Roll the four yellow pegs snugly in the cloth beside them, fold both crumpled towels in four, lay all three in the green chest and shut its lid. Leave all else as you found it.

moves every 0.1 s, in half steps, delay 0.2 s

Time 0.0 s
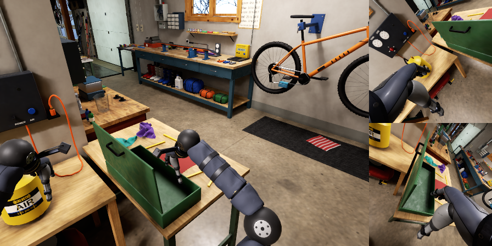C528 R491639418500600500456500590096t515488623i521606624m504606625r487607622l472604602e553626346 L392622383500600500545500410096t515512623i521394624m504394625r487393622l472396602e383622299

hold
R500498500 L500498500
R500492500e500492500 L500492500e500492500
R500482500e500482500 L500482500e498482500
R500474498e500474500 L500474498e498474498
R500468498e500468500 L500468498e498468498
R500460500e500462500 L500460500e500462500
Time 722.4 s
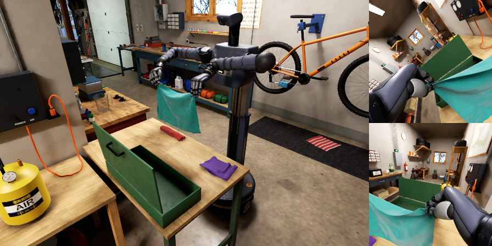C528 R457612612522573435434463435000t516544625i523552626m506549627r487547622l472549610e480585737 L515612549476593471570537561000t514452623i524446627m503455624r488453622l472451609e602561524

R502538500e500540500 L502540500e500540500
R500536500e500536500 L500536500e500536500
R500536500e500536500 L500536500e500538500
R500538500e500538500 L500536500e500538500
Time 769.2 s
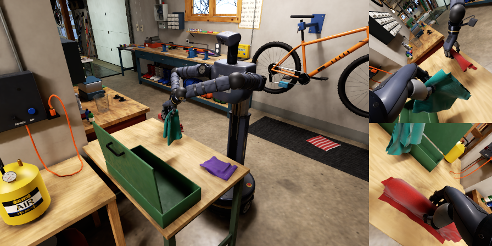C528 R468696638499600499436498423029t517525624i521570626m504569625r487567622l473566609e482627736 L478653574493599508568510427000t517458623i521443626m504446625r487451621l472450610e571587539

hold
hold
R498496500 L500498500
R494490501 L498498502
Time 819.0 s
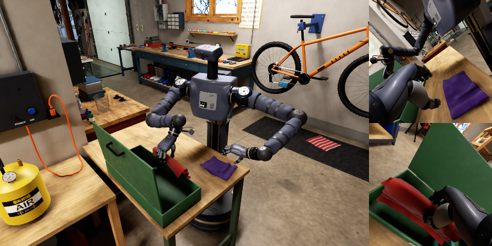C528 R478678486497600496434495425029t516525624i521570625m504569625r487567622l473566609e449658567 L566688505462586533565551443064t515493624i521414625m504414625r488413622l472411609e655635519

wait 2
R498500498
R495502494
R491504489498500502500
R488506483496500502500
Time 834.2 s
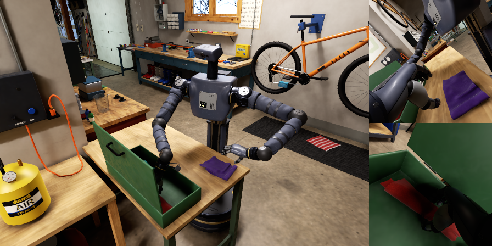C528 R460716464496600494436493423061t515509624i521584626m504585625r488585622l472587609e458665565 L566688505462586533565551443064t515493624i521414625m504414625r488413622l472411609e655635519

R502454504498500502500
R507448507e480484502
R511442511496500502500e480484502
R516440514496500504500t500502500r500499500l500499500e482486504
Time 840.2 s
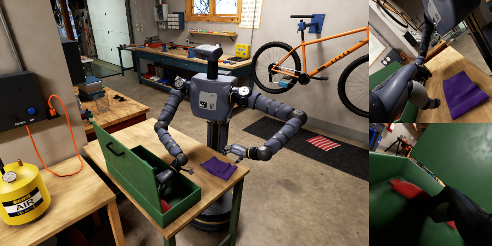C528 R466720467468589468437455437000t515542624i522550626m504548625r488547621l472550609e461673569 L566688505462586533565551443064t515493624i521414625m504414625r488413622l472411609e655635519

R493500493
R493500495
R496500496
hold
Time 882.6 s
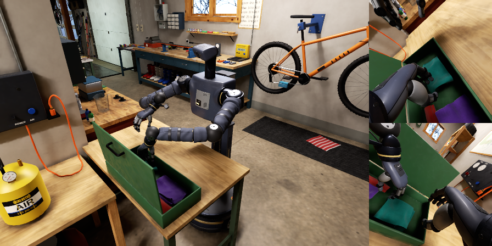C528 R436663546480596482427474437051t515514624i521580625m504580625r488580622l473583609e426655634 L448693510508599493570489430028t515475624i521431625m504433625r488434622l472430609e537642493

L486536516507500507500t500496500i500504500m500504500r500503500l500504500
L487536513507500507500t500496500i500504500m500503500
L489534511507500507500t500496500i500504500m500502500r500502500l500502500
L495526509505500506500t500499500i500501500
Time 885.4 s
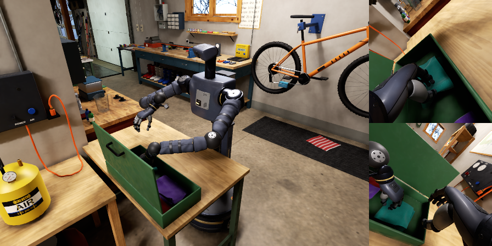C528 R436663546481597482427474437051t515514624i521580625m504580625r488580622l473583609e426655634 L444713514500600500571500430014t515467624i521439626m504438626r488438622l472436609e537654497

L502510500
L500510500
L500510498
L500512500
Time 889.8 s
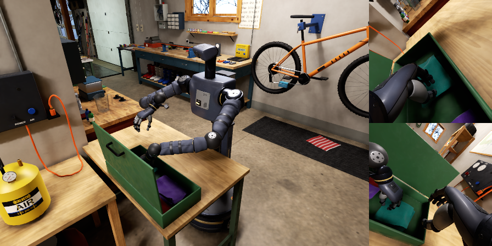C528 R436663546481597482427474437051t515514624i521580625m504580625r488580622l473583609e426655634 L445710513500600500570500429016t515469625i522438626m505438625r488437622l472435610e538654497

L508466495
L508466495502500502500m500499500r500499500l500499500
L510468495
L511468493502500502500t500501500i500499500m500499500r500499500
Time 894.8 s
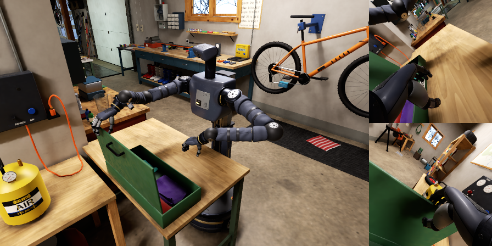C528 R395641499477595479430469435047t515516624i521578625m504578625r488579622l473581609e434632599 L511690523487599511576517438062t515492625i521415626m504415625r487414622l472412610e612638489

hold
Rt500504500i500496500m500495500r500496500l500496500
Rt500511500i500488500m500488500r500488500l500488500
R502498502t500511500i500488500m500488500r500488500l500488500
R505498506t500511500i500490500r500489500l500490500
R507500507498500502500t500503500i500495500m500495500
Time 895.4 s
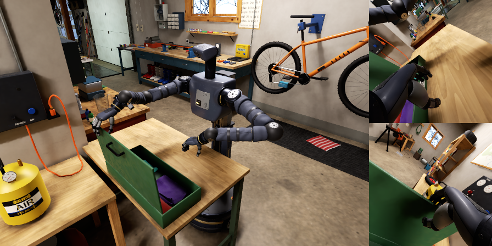C528 R395641499478595479430469435032t515523624i521570625m504570626r488571622l472573609e434632599 L511690523487599511576517438062t515492625i521415626m504415625r487414622l472412610e612638489

R507500509t500503500m500497500l500497500
R509500509i500498499l500499500
R509500509498500502500t500508498i500495499m500497499l500499500
R509500509t501514496i500492498m500496498l500498500
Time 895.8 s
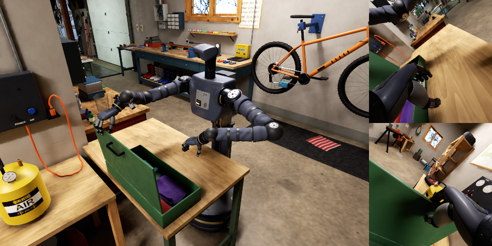C528 R396641500477595478431468435019t515529624i521563625m504563626r488563622l472567609e433633601 L511690523487599511576517438062t515492625i521415626m504415625r487414622l472412610e612638489

R509500511t500499501i500501501m500501500r500496500
R509500511m500501501r500500499
R509498509498500502500t499493502m500502501r500501500
R509498509t500497500i500501500
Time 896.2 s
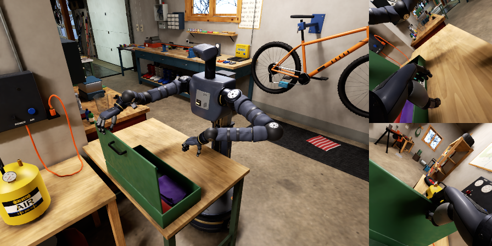C528 R398641502476594477431467436014t515533624i521562626m504563625r488562622l472566609e432635604 L511690523487599511576517438062t515492625i521415626m504415625r487414622l472412610e612638489

R509500509l500498499
R511500509498500502500t500501500
R511500509m500499500
R509500509l500498500
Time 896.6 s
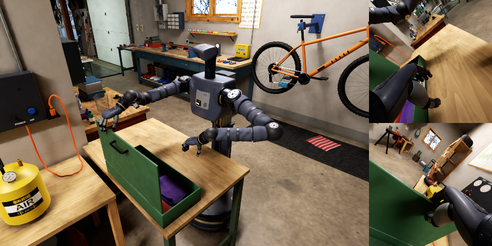C528 R400641504474594476432465436018t515530624i521563626m504563626r488564622l472566609e431636605 L511690523487599511576517438062t515492625i521415626m504415625r487414622l472412610e612638489

R509498509498502500500
R509498509498502502500
R509500509498500502500
R509500509
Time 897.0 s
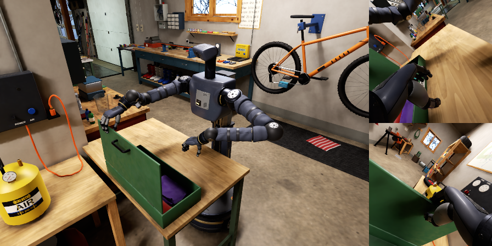C528 R402641505473593475432464437016t515531625i521563626m504562626r488563622l472566609e430638607 L511690523487599511576517438062t515492625i521415626m504415625r487414622l472412610e612638489

R509500509498500502500l501498500
R509500509
R509502509498500502500
R509502509
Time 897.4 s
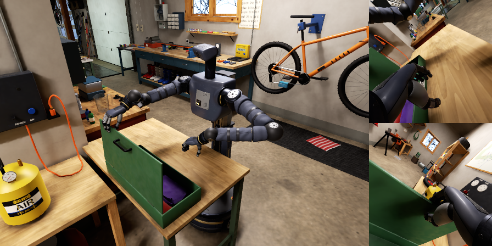C528 R403641507472592474432462437016t515531625i521563626m504562626r488563622l473565609e429639609 L511690523487599511576517438062t515492625i521415626m504415625r487414622l472412610e612638489

R511502509
R509500509498500500500
R509500509498500502500
R509502509l500499499
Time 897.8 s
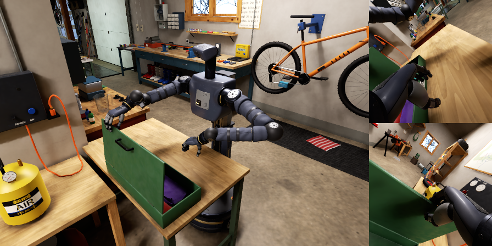C528 R405641509471592473433461437016t515531625i521563626m504562626r488563622l473565609e429641611 L511690523487599511576517438062t515492625i521415626m504415625r487414622l472412610e612638489

R511502509498500502500
R509502509e495500511
R509502509
R509500509498502502500
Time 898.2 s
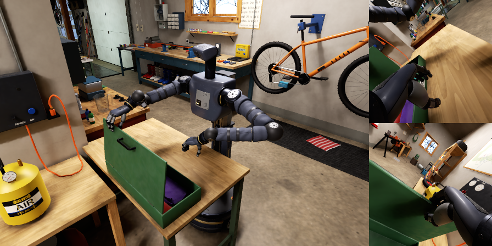C528 R407642510470591472434459438016t515531625i521563626m504562626r488563622l473565609e428642613 L511690523487599511576517438062t515492625i521415626m504415625r487414622l472412610e612638489

R509502507
R509502507498500502500
R509502509l500500501
R509502509
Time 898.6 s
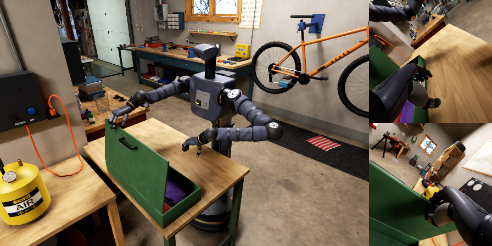C528 R409642512469590471434457438016t515531625i521563626m504562626r488563622l473564609e428643614 L511690523487599511576517438062t515492625i521415626m504415625r487414622l472412610e612638489

R507502507498500500500
R504502504
hold
hold
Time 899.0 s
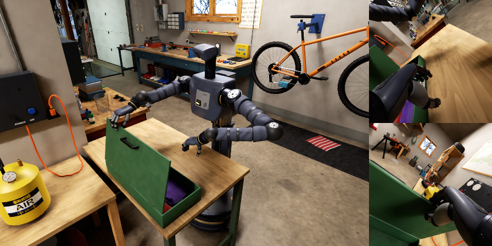C528 R411643513468590470434456439016t515531625i521563626m504562626r488563622l473565610e427644616 L511690523487599511576517438062t515492625i521415626m504415625r487414622l472412610e612638489

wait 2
R502500504500500502500l500501500
R505502506
R509504509498500502500
R514506515496500502500l500499500
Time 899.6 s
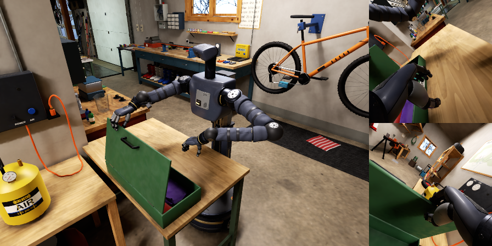C528 R411643514467590470435456439016t515531625i521563626m504563626r488563622l473566610e427644616 L511690523487599511576517438062t515492625i521415626m504415625r487414622l472412610e612638489

R520510520496500504500i500499500
R525512523496500504500
R527514525495500507500
R529518527495500507500
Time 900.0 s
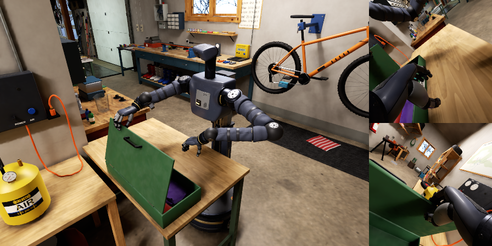C528 R415645518465588467436452440016t515531625i521563626m504563626r488563622l473565610e427647620 L511690523487599511576517438062t515492625i521415626m504415625r487414622l472412610e612638489

R529522527494500505500
R527522525494500505500e499516524
R527522525495500507500
R527524525495500507500r500499500
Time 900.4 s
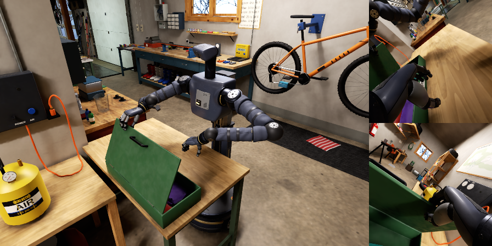C528 R421649523461585464438447442016t515531625i521562626m504562626r488563622l473565610e427652625 L511690523487599511576517438062t515492625i521415626m504415625r487414622l472412610e612638489

R527526525496500504500
R525526523496500504500
R525528523495500507500
R524530521495500507500i500501500r500501500l500501500
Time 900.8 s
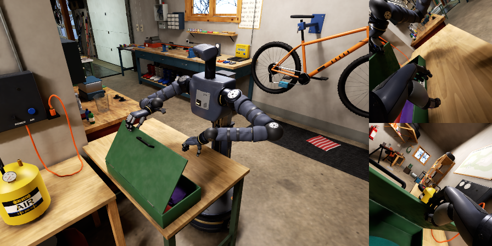C528 R427654528458582461440442444017t515530625i521562626m504562626r488563622l473565610e428657630 L511690523487599511576517438062t515492625i521415626m504415625r487414622l472412610e612638489

R523530522494500505500t500501499
R523530522494500505500m500501500e506518521
R522532520495500507500t500502499e506518521
R520534520495500507500e510520519
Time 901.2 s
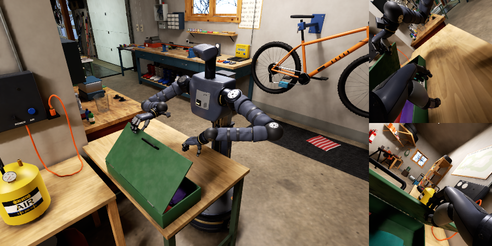C528 R432662534454577457444436447019t515529625i521563626m504563626r488564622l473565610e429662635 L511690523487599511576517438062t515492625i521415626m504415625r487414622l472412610e612638489

R520534520494500505500t500503499
R518534518494500505500
R520534516495500507500
R518534516495500507500i500501500r500501500l500501500
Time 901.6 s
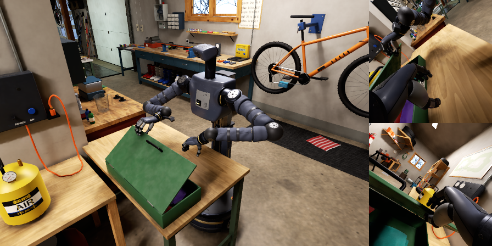C528 R436668537451574454446433450019t515529624i521563626m504563626r488564622l473566610e431667640 L511690523487599511576517438062t515492625i521415626m504415625r487414622l472412610e612638489

R518536516494500505500
R518538516496500504500m500501500e510516519
R516538516497500506500e510514517
R514538515495500507500e512516517
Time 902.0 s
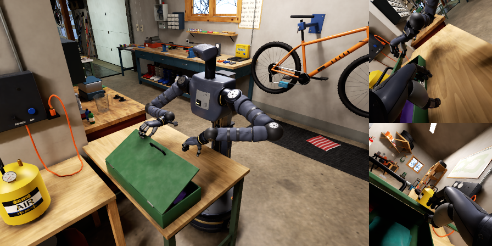C528 R440677541447569451449428452020t515529624i521564626m504564626r488564622l473566610e434672644 L511690523487599511576517438062t515492625i521415626m504415625r487414622l472412610e612638489

R511538511494500505500
R511534509496500504500
R509526509t501503500
R507520507498500502500
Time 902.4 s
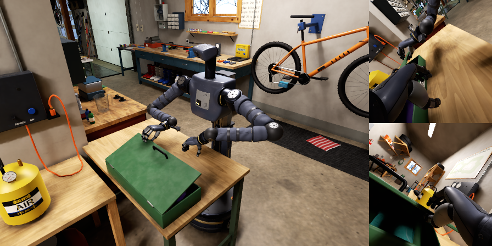C528 R442685543444566449452425455020t515529624i521564626m504564626r488564622l473566610e437675648 L511690523487599511576517438062t515492625i521415626m504415625r487414622l472412610e612638489

R504514504
R502508502t500504499
R502502502
hold
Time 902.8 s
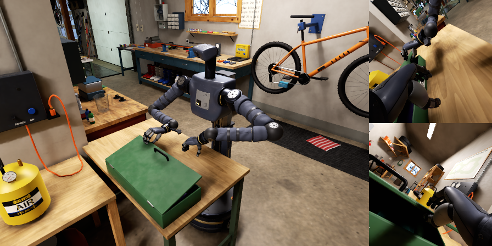C528 R443688544444565448453424456020t515529625i521564626m504564626r488564622l473566610e438677649 L511690523487599511576517438062t515492625i521415626m504415625r487414622l472412610e612638489

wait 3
R500500502498500500500
R502506502
R504510502498502500500t500502499
R504510502
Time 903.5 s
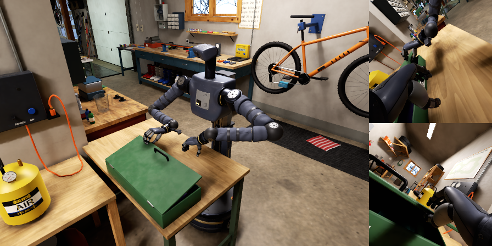C528 R443688544444564448453423456020t515530624i521564626m504564626r488564622l473566610e439677649 L511690523487599511576517438062t515492625i521415626m504415625r487414622l472412610e612638489

R504510504498500502500
R504510504
R502510504
R502508504
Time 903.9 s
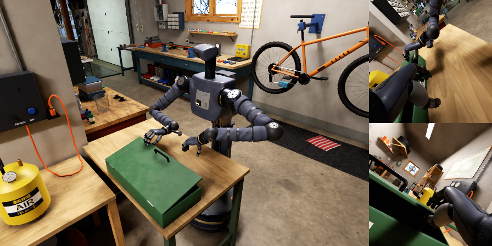C528 R444691544443563447454422457020t515529624i521564626m504564626r488564622l473566610e440679650 L511690523487599511576517438062t515492625i521415626m504415625r487414622l472412610e612638489

R502508504498500502500t500503500
R504510502
R504510502e500500498
R502510502
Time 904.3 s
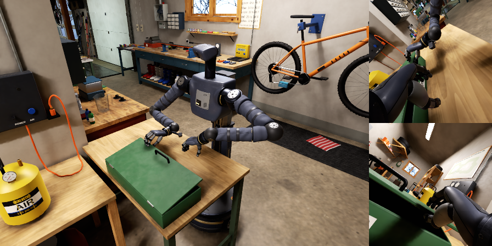C528 R444693545442562447455421458021t515529624i521564626m504564626r488564622l473566610e441680650 L511690523487599511576517438062t515492625i521415626m504415625r487414622l472412610e612638489

R502510504498500500500
R502510504
R502510502
R502510502500500502500
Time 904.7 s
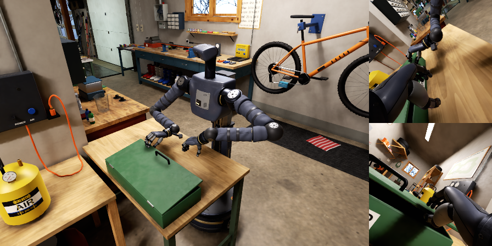C528 R444696545442561446455421459020t515529625i521564626m504564626r488564622l473566610e441680651 L511690523487599511576517438062t515492625i521415626m504415625r487414622l472412610e612638489

R504510504
R504510504
R502508502t501504499
R502508502498500500500
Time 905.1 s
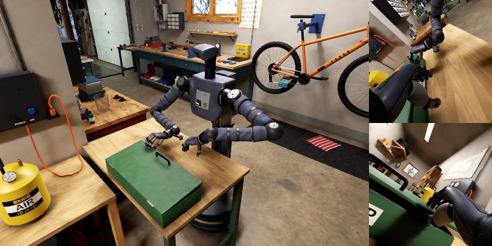C528 R445698546442561446455420459020t515529625i521564626m504564626r488564622l473566610e442681651 L511690523487599511576517438062t515492625i521415626m504415625r487414622l472412610e612638489

R502510502
R502510502
R502506502t500503499
R502506502
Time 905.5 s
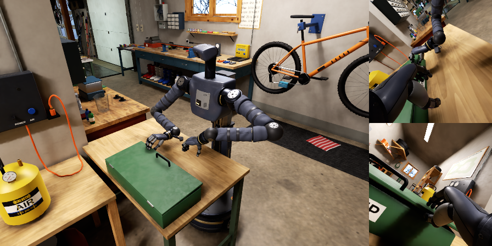C528 R445700546441560445456420460019t515530624i521564626m504564626r488564622l473566610e443682652 L511690523487599511576517438062t515492625i521415626m504415625r487414622l472412610e612638489

R500506500t500501500
R500506500500500502500
R500504502
R500504502
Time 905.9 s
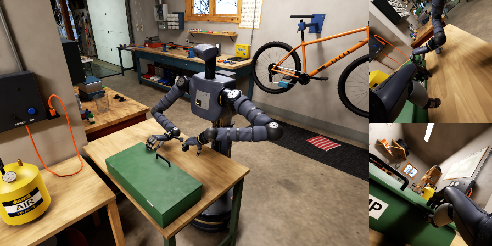C528 R445702546441560445456420460020t515529624i521564626m504564626r488564622l473566610e443682652 L511690523487599511576517438062t515492625i521415626m504415625r487414622l472412610e612638489

R500504502
R502504500
R502506500t500503499
R500506502
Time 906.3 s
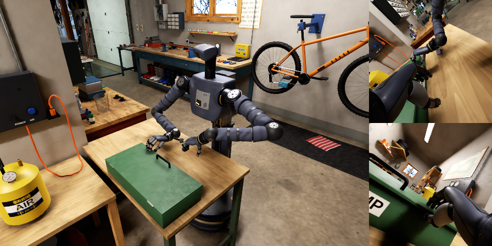C528 R445703546441559445456420460020t515529625i521564626m504564626r488564622l473566610e444683652 L511690523487599511576517438062t515492625i521415626m504415625r487414622l472412610e612638489

R500506502
R500508500
R500508500t500499500
R500510500t500498500m500499499e498498496
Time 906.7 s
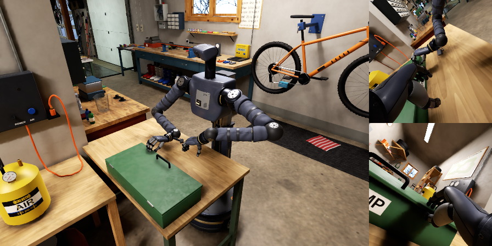C528 R446704546441559445456419460018t515532624i521565626m504565626r488564622l473566610e444683652 L511690523487599511576517438062t515492625i521415626m504415625r487414622l472412610e612638489

R498512500t500498501i500499499
R498512500
R498514500m500496499
R498516500i500497499
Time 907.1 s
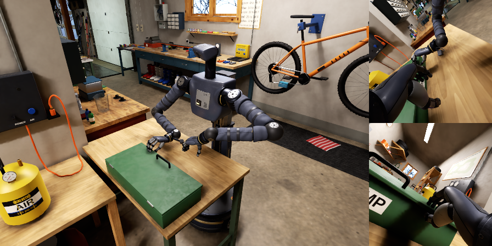C528 R446704546441559445457419460022t515530624i521566626m504567625r488565622l473566610e444683651 L512690523487599511576517438062t515492625i521415626m504415625r487414622l472412610e612638489

R498500500500500500500m500494499r500500499
R498500498502500498500i500496499
Ri500496500m500494499
Ri500497500
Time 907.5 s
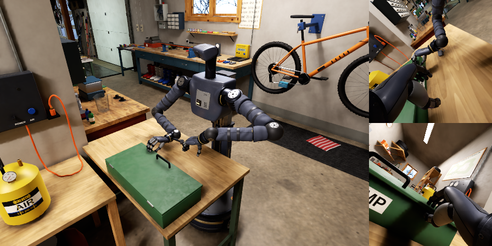C528 R446704546440558445457419461021t515529625i521565625m504566625r488565621l473566610e444683651 L511690523487599511576517438062t515492625i521415626m504415625r487414622l472412610e612638489

hold
Rm501495499
Rt500497500i500501500m501498499r500503501l500504500 Li500499500m500499500r500499500l500499500
R502504502
R507502505t500496500i500503500m500500499r500504500l500504500 Lt500503500i500497500m500497500r500497500l500497499
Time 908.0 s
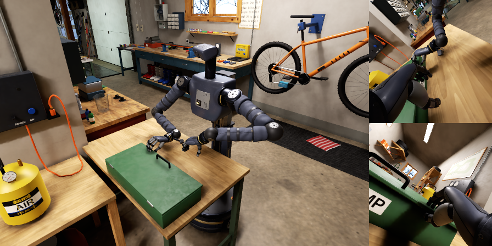C528 R446704546440559445457419460022t515528625i521565625m504565626r488566622l473568610e444683651 L511690523487599511576517438063t515492625i521414626m504414625r487414622l472412609e612638489

R513498513t500492500i499509500m500506499r500507500l500507500
R518494518t500497500i499505500m500503499r500503500l500502500 Lt500505500i500496500m500496500r500496500l500496499
R521492522t500491500i500510500m500512500r500509500l500509500 Lm500497500r500497500
R523490522t500497500i500502500m500505501r500503500l500502500 Lt500505500i500495500m500495500r500495500l500495498
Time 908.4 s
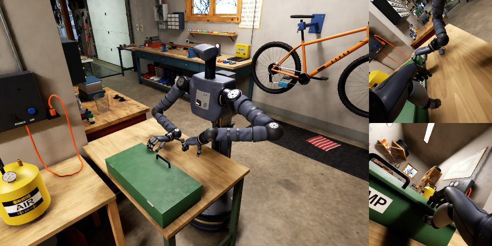C528 R448704548441559445456419460033t515522625i521572626m504569625r488572622l473574610e445683653 L511690523487599511576517438069t515495625i521411626m504411625r487411622l472410609e612638489

R524490521t500490500i501509500m500511501r500510500l500510499 Ll500497499
R524488519502500498500t500497500i500502500m500502500r500502500l500502499 Lt500505500i500495500m500495500r500495500l500496498
R522486520504500496500t500490500i500510500m500510500r500509500l500510500e499496506
R520484520504500496500t500498500i500502500m500502500r500502500l500502500e497496506 Lt500504500i500496500m500495500r500495500l500496498
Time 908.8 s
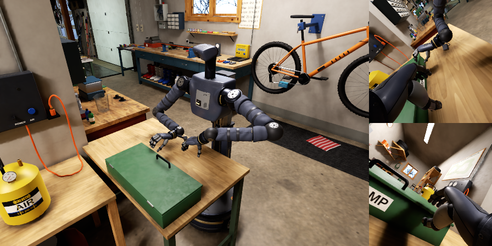C528 R454701554442560446455420459050t515515625i521579626m504579625r487580622l473582609e446684656 L511690523487599511576517438081t515501625i521405626m504405626r487405622l472405607e612638489

R518482520504500496500t500490500i500510500m500510500r500510500l500508499e499498506 Lt500503500
R518482518506500495500t500496500i500503500m500503500r500503500l500502499 Lt500504500i500496500m500495500r500495500l499494497
R520480518506500495500t500489500i500511500m500511500r500511500l500508498
R520478518506500495500t500495500i500505500m500505500r500505500l500504499 Lt500504499i500496499m500495500r500496500l499494497
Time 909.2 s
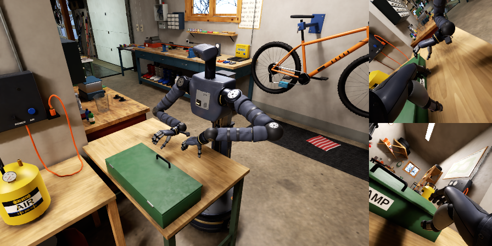C528 R457698557443564448453423457065t515507625i521587626m504587626r487588622l473589609e446684657 L511690523487599511576517438090t515506625i521401626m504401626r487400622l473403606e612638489

R518478516506500495500t500488499i500512499m500512499r500512500l500509496
R518476516504500496500t500493499i500506499m500506499r500506499l499506498 Lt500504499i500496499m500496500r500496500l500494497
R516476514504500496500t500489499i500510499m500511500r500509499l499509495
R513478513504500496500t500495500i500504500m500504500r500504500l500503499 Lt500503500i500496499m500498500r500497500l500498499
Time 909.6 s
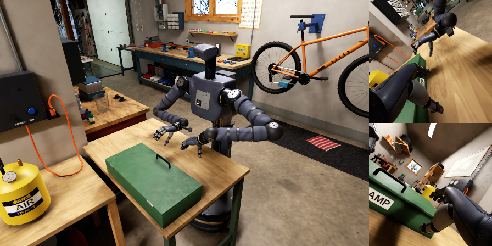C528 R462692562446568450450427454088t515495624i521599625m504598625r487599622l472598605e446684658 L511690523487599511576517438096t515511623i521397625m504395626r487395622l472397603e612638489

R509484509t500494499i500505499m500507500r500506500l500505497
R507490505502500498500r500504500
Rm500503500
hold
